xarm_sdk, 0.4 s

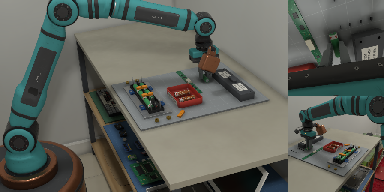R 858 16 33, 0 0 -100, 98 21 0, 17. Camera 541 -1786 898, 3 89 -46, 100 -7 -7
arm.set_servo_cartesian([858.0, 15.7, 33.1, -180.0, -0.3, 102.3])
arm.set_gripper_position(132)

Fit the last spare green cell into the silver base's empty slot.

arm.set_servo_cartesian([843.6, 2.1, 77.4, -180.2, 0.1, 113.4])
arm.set_gripper_position(98)
